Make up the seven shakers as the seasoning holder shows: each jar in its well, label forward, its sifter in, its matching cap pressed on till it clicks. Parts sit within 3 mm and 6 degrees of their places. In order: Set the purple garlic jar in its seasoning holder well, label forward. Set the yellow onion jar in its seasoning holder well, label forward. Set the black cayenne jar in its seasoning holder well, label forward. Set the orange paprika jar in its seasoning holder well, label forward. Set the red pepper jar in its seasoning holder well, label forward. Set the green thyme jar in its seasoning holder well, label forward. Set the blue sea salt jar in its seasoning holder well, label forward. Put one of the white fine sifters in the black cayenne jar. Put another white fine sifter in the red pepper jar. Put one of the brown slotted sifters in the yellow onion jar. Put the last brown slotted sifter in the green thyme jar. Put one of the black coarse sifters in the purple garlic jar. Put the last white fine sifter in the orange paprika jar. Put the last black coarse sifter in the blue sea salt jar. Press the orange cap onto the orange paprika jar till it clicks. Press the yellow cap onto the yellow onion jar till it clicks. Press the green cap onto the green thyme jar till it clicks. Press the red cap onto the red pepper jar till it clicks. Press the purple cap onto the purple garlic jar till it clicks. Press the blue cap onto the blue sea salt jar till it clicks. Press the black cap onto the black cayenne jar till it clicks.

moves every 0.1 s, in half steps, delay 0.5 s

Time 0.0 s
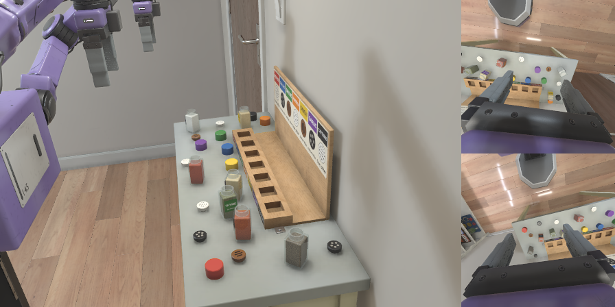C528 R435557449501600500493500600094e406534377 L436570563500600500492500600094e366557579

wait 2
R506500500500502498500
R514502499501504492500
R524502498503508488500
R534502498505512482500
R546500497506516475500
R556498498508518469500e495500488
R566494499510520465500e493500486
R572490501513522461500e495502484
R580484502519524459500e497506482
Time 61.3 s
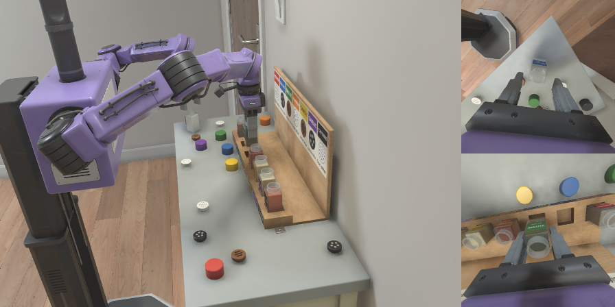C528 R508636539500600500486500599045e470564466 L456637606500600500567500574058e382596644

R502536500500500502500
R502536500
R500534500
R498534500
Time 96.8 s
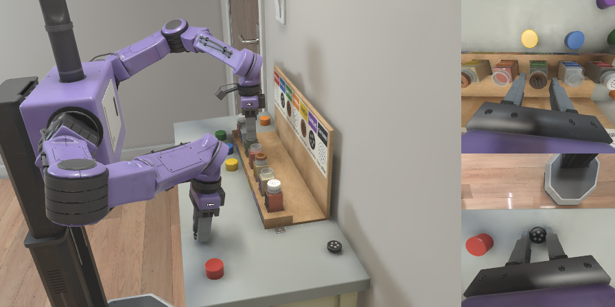C528 R471658447482598494470500595032e434582384 L508636539500600500504500600047e453570601

R581446568500518498500 L382534504e465496547
R583452568502518500500 L382544504e469502542
R585458568502518500500 L386552504e474508536
R587462568502520500500 L388560504e480512529
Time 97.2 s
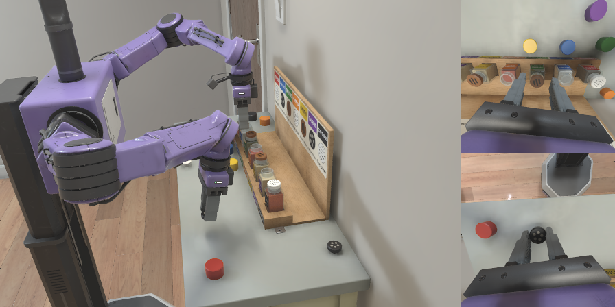C528 R478645453481598495475500597032e441573390 L501628539501600500504500600047e449566605

R585468568500520498500 L396566503e488518523
R583478566500520498500 L404574503e497522516
R572492557500516498500 L426570503e505526508
R553506540500512498500 L452562501
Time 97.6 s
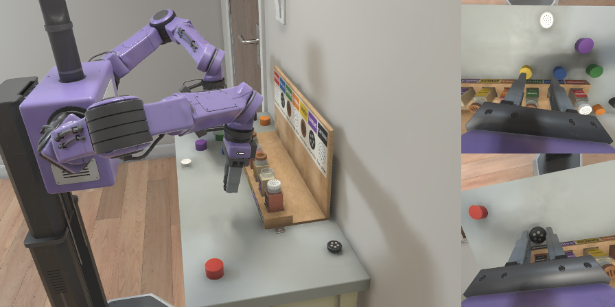C528 R493635465480598497486500599032e452562403 L480633540501600500504500600047e442564614

R532514522 L476542500
R515512507 L490522499
hold
hold
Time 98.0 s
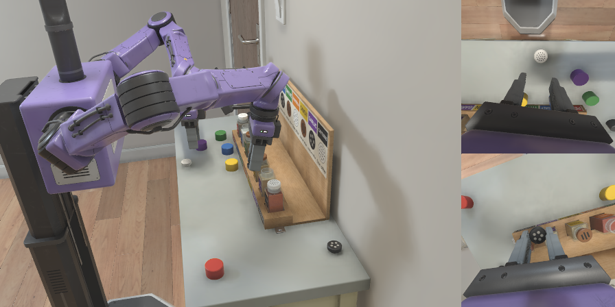C528 R508628478480598499498500600032e462559419 L461645541501600500504500600047e440567619

hold
hold
R500512498
R498522498500502500500
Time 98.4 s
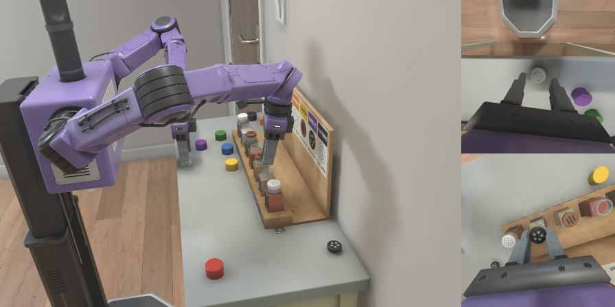C528 R516630484480598500504500600032e466560427 L455654541500600500504500600047e441570619

R498528498
R500524500
R500522500
R500522500
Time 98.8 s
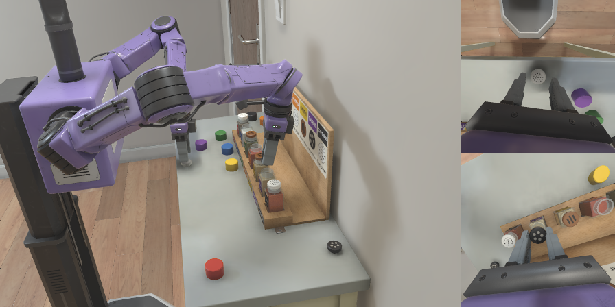C528 R516630484481598500504500600032e466560427 L454654541500600500504500600047e441571619

R498522500
R498522500
R498520498
R498520498
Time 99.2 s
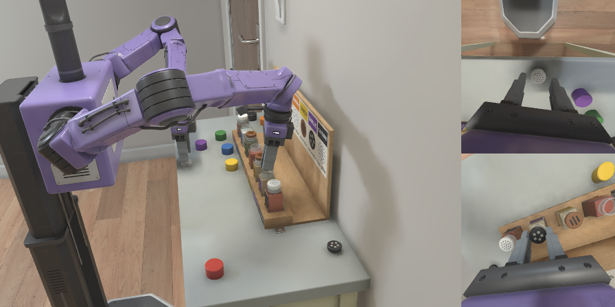C528 R516634483481598501504500600032e467561427 L454654541500600500504500600047e441571619

R500514498
R502506498
R502504498
Re502508494
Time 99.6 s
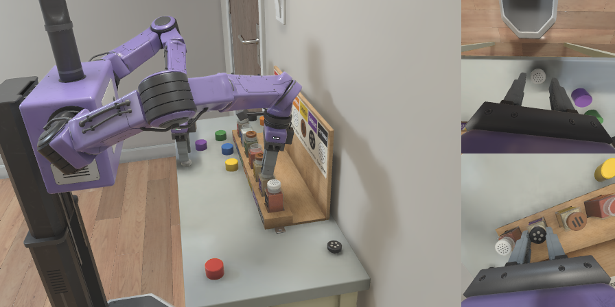C528 R516637484481598501504500600032e467562427 L454654541500600500504500600047e441571619

hold
hold
hold
L502516500
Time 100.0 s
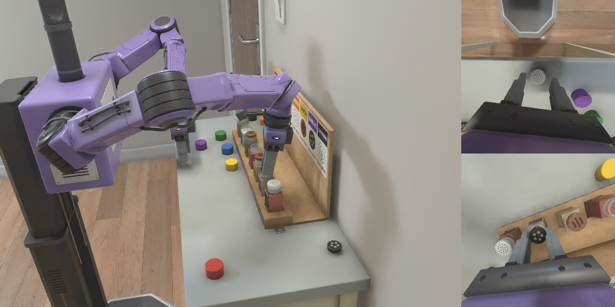C528 R515637484481598501504500600032e467562427 L454654541500600500504500600047e441571619

L502530500
L502534500
L502526500
L500514500
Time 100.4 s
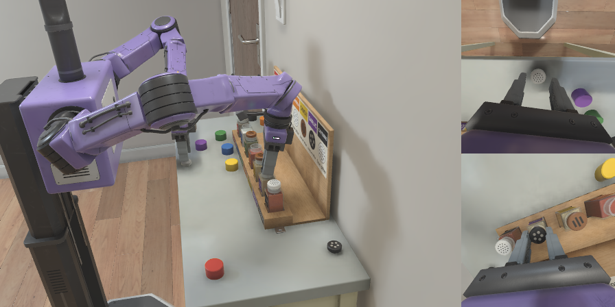C528 R516637483481598501504500600032e468563427 L454654541500600500504500600047e441571619

L500506500
Le500508502
hold
hold
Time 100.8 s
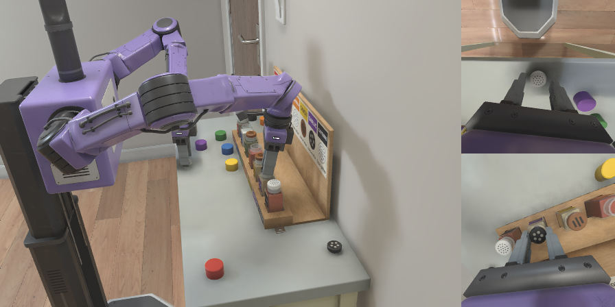C528 R516637483481598501504500600032e468563427 L455658541500600500504500600047e442572619

R500504500500500500515 L502500500500500500460
L502500500500500500460
L500500500500500500460
L500500500500500500490
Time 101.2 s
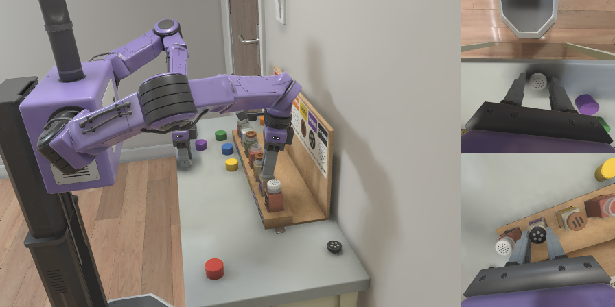C528 R516637483481598501504500600032e468563427 L455660541500600500504500600047e443573618

R498496500 L500496500500500500490
R498480500 L504480498500500500490
R500462498 L510460495
R505444492502498498500 L529436488e493470492
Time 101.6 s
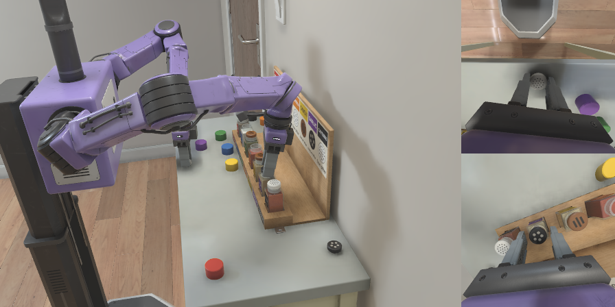C528 R516638483481598501504500600047e468563427 L455660541500600500504500600032e443574619

R513440479500498496500 L551422482e499466482
R527452456499496492500 L570416473e508468473
R543474431499494486500 L584422468e515470463
R556500412501492482500 L594428463e523476454
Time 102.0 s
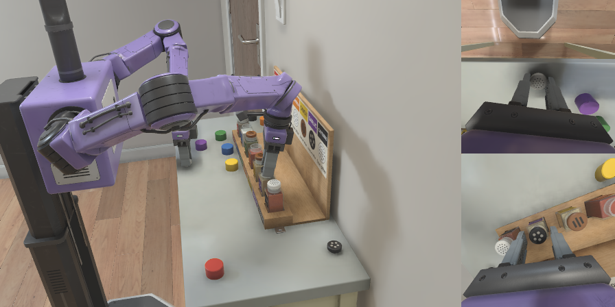C528 R516637483481598500504500600047e467563427 L455658541500600500504500600031e443573619

R561520401501492480500 L600436463e526482448
R561534401501490480500 L604442463e530488444
R561542403501490480500 L606450462e534494437
R560546406501490480500 L607458460e537500431
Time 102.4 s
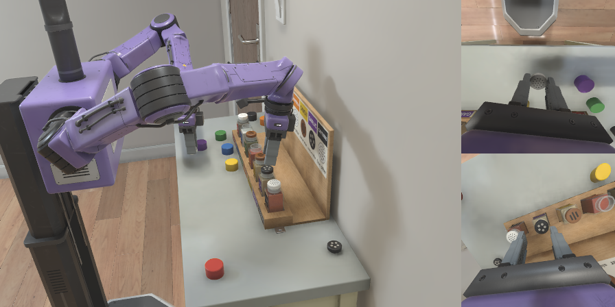C528 R518627480483599500503500600047e465559425 L463645538500600500504500600031e442567616

R560552408501492480500 L609466460e537506425
R558558410501492480500 L607482460e537516423
R556562412501492480500 L598496465e535522423
R552564418501492482500 L572514475e526526444
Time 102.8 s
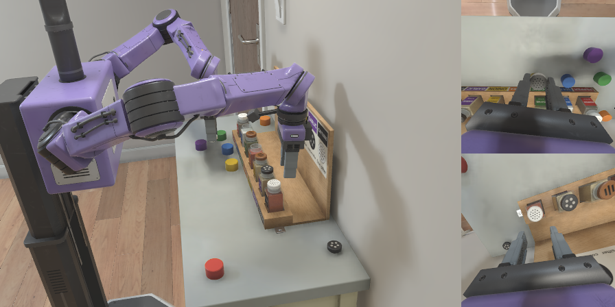C528 R528629463495600500498499600047e462563416 L481633531500600500504500600031e447564607

R545564429501494484500 L545526485
R532556448501496486500 L520524495
R520542469
R509524487 L500504502
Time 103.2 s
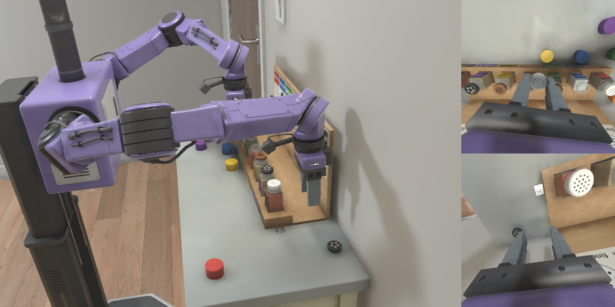C528 R539638446507600501492499600047e461570409 L500626524499600500504500600031e454564593

R504510496
hold
hold
hold
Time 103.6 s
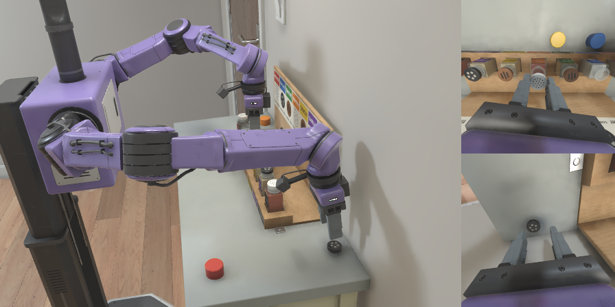C528 R548650432516599502488500599047e460578405 L511629520500600500504500600031e457568585

hold
hold
R498498504
hold
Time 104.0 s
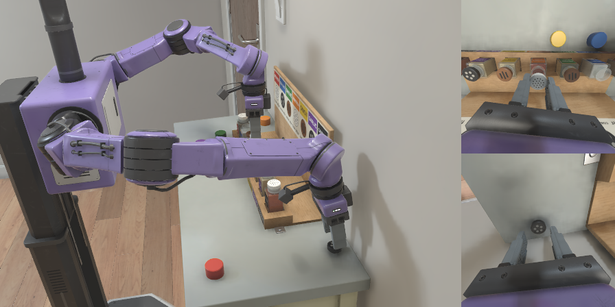C528 R549653430518598503487500599047e461579405 L511630520500600500504500600031e458569585

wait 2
R500500500 L500510500
L500522500
L498528500
L500526500
L500522500
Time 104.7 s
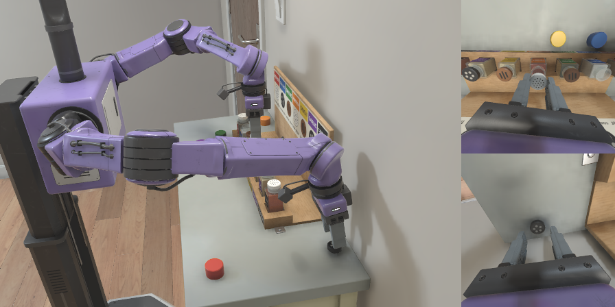C528 R549653431518598503487500599047e461579405 L511630520500600500504500600031e458569585

L500522500
L498522500
L500524500e506518502
L500522500
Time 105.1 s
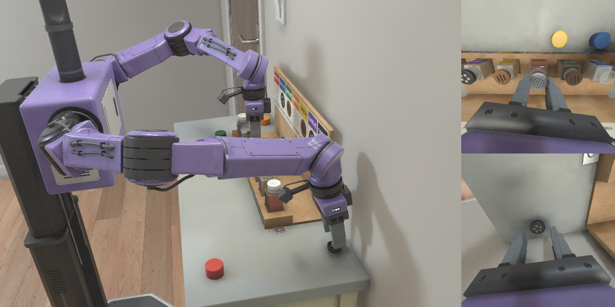C528 R549653431518598503487500599047e461579405 L511634520500600500504500600031e458570585

hold
L500514502
L500506502
hold
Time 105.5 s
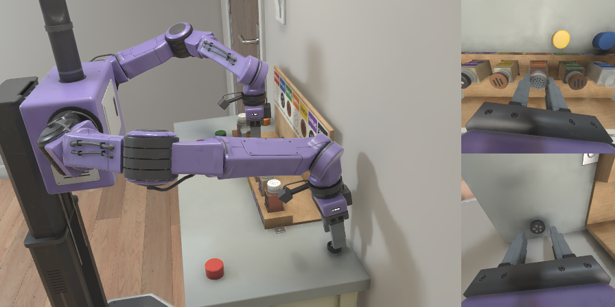C528 R549653431518598503487500599047e461579405 L511637520500600500504500600031e458571585

hold
hold
hold
hold
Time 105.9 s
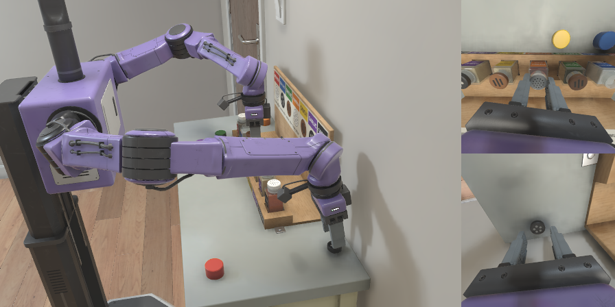C528 R548653431519598503487500599047e461579405 L511637520501600500504500600031e459572586

R502518500500498500500
R500536500
R500540500
R500530502 L500504500
R502516500
hold
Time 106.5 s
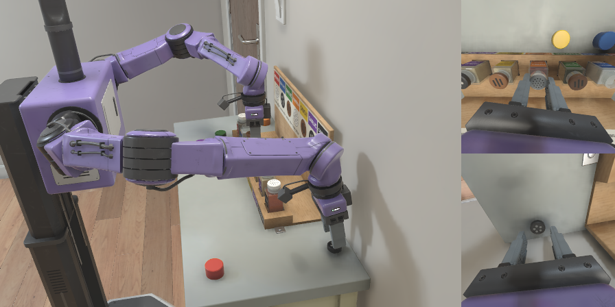C528 R549653431518598503487500599047e461579405 L511637520501600500504500600031e459572586

R500502500
hold
R500500500500500498460 L500504500500500502515
R502500500500500498460
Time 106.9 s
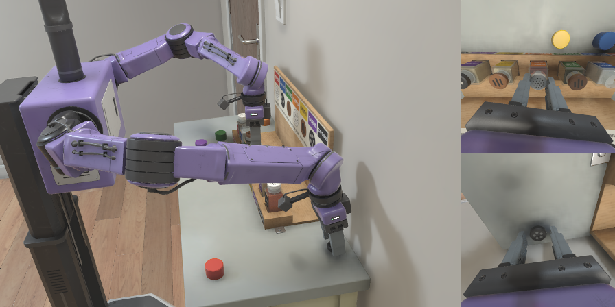C528 R549658431518598503486500599047e462581405 L511637520501600500504500600031e459572586

R500500500500500500468
L500500500
R498490500 L500488500
R498472502 L500468500
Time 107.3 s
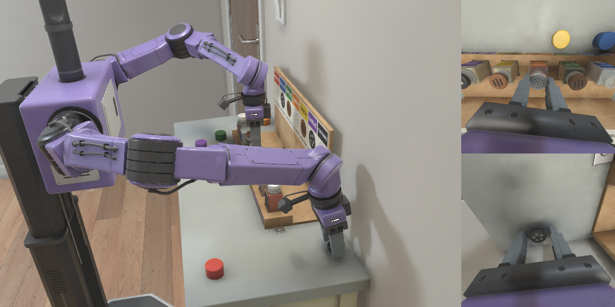C528 R549659431518598503486500599047e462581405 L511637520501600500504500600031e459572586

R495450518e492486495 L501444510
R485436543 L502426526500500498500
R475432572 L508422554500498496500e479468538
R469436594 L512428583500496494500e474474558
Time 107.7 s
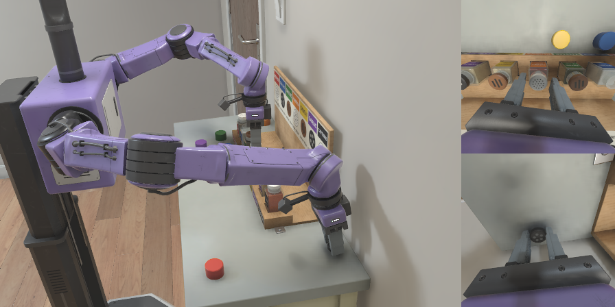C528 R549659431519598503486500599032e462581405 L511638520500600500504500600046e459572585

R463446607 L516442609500494494500e469482572
R462454611 L519456621502494494500e463488577
R462460613 L519468625502492494500e463496575
R462462613 L519478625502492494500e463504573
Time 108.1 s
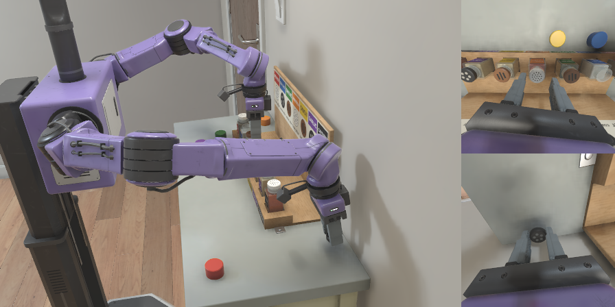C528 R548652434519598503486500599032e460579404 L511630522500600500504500600046e457568586

R462466613 L519486627501492492500e463510571
R460468615 L519494629501494492500e463514567
R460472617 L519502629501494492507e462518563
R460474617 L519510629502494494500e464522557
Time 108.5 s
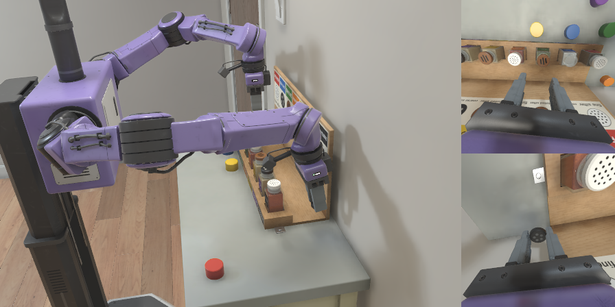C528 R541642452519598502486500599032e461572407 L514618539504600500501500600046e452564599

R460476617 L519518625502492494500e464528553
R460478615 L519526623501492492500e467532548
R460478615 L519538621501492492500e469534544
R460480617 L516552617501494492500e473538540
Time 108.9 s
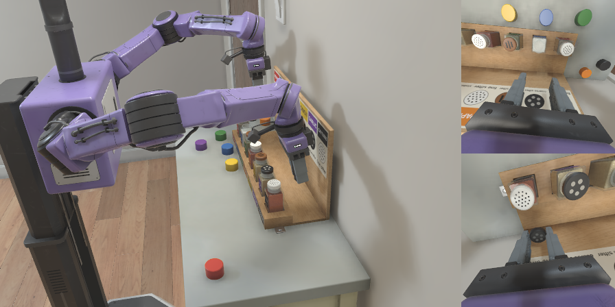C528 R535635473519598503486500599032e463565416 L517615562509600500496500600046e445566612

R460482617 L515568605502494494500e474540534
R460484617 L514586591502494494500e482544527
R460486617 L511600569e487546521
R460490617 L507610546
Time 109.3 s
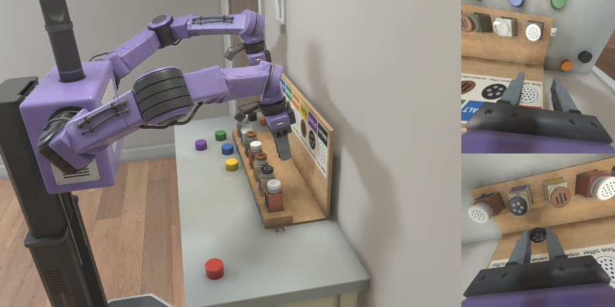C528 R527631494519598502486500599032e466560428 L521617586513599501492500600053e438570622

R458492617 L504602522
R458496617e491508599 L501582510
R460500615e489516597 L500552502
R462508611e487526597 L498524498500500498500
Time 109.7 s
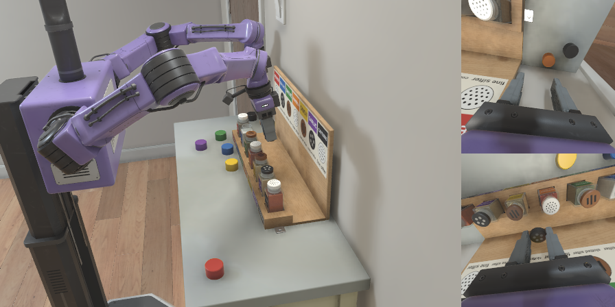C528 R520627516519598502486500599032e468556443 L524629606517598502488500599053e434578628

R467514595e486526583
R477524566
R487522537
hold
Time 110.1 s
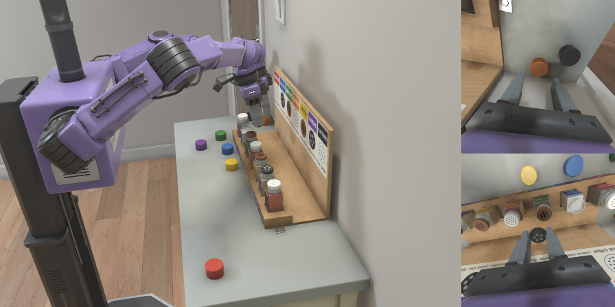C528 R513625538519598502486500599032e467556462 L525648612518598503487500599053e434585630

R500504502
hold
R500500500
hold
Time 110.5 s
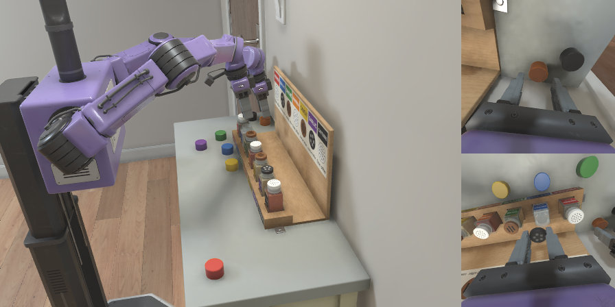C528 R506628555519598502486500599032e464560477 L525651612519598502487500599053e434586630

hold
hold
R502500498
hold
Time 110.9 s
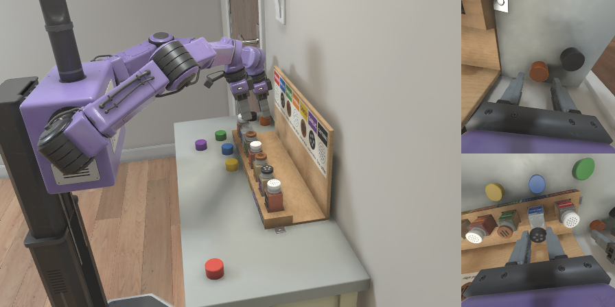C528 R506630557519598503486500599032e464562479 L525651612519598503487500599053e434586630

L500500500
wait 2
R498510498
R496522498
R496528498
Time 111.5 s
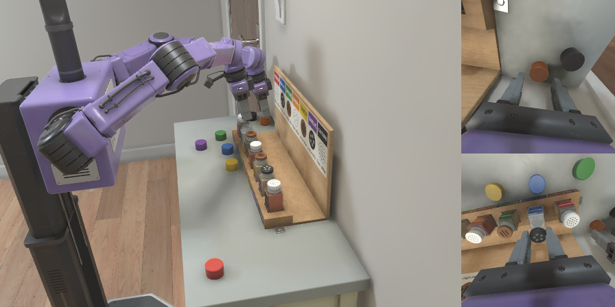C528 R506630557519598503486500599032e464562479 L525651612519598503487500599053e434586630

R498526500
R500522500
R500520500
R500522500
R500522500
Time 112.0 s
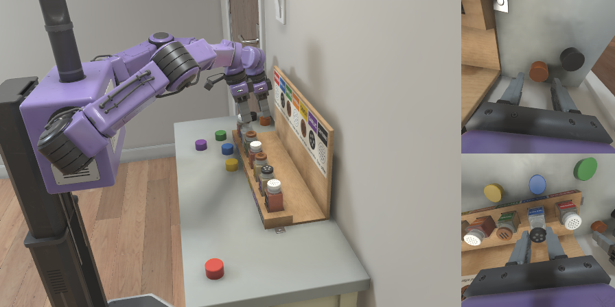C528 R506632557519598503486500599032e465562479 L525651612519598503487500599053e434586630

R502520500
R502522500
R500514500
R500506500
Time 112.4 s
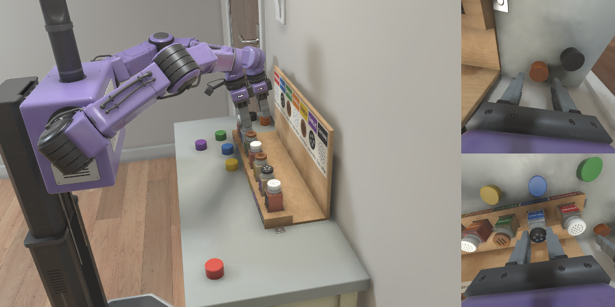C528 R506636557519598503486500599032e465563479 L525651612519598503487500599053e434586630

hold
hold
hold
L502524500
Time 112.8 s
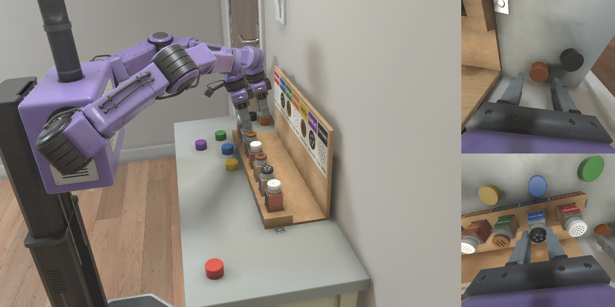C528 R506637557520598503486500599032e465564480 L524650612519598503487500599053e434586630

L502546502
R500504498498500502500 L502552502
L502536502500498500500
L500518500
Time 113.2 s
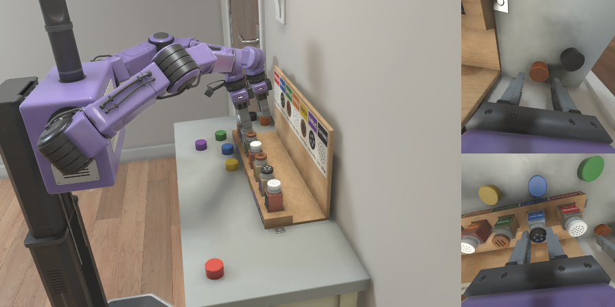C528 R506637557520598503486500599032e465563480 L525651612519598503487500599053e434586630

hold
L500500498
R500506500500500502516 L500500500500500500460
L502500500500500500460
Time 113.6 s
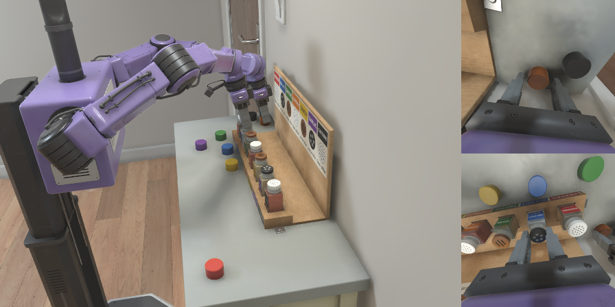C528 R506637557519598503486500599032e465563480 L525658612519598503487500599053e434588630

L502500500500500500461
hold
R500494500e504504498 L498496498
R500478500 L498478494e498498502
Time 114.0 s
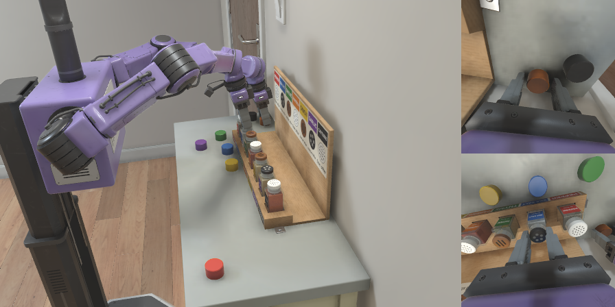C528 R506637557519598503486500599034e465564480 L525659612519598503486500599051e435588630

R500460496 L497456488500502500500e496488502
R497440486 L496430466e496478500
R496428470500498500500 L490414441500504500500
R496428440498496504500 L486410413500504500500
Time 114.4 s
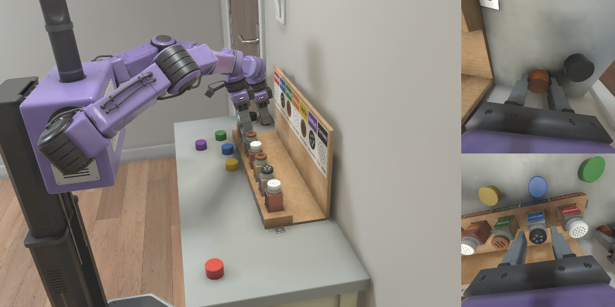C528 R506638557518598503486500599048e465564480 L525659612519598503486500599039e435588630

R492438412498494506500e502456414 L485420397500506500500
R492454390499494508500e505462393 L484434385500506502500
R492466380499494508500e502468386 L484444381500506502500
R491474378499492510500e498476386 L481452377500506500500
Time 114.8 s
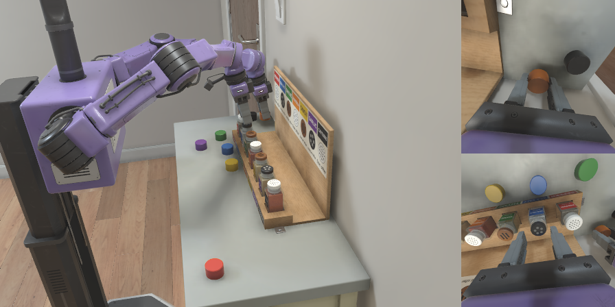C528 R506630556519598503486500599048e465562478 L525651608519598502487500599039e434586630

R489482378497492510506e494484388 L481458377500508500500
R489488378497492510500e490494390 L479464375498508500500
R489492376497494508500e484500391 L481468373498508500500
R491498374497494508500e478506393 L481474371500508500500
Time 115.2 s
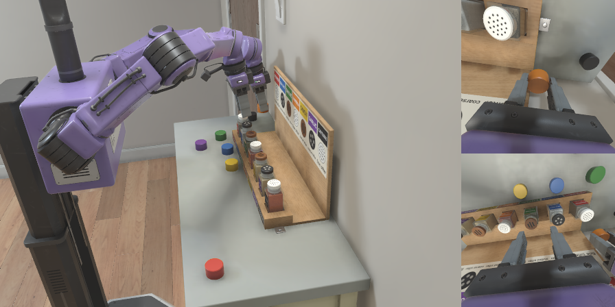C528 R504619540516599503483500599048e465554464 L522636590519598502491500600039e436579627

R489502374497492508500e475512396 L481476371500508500500
R489506374497492510500e473520400 L481480371500506500500
R489510376497492510500e469526404 L479486371498506500500
R492518382497494508500e468530410 L481494373498506500500
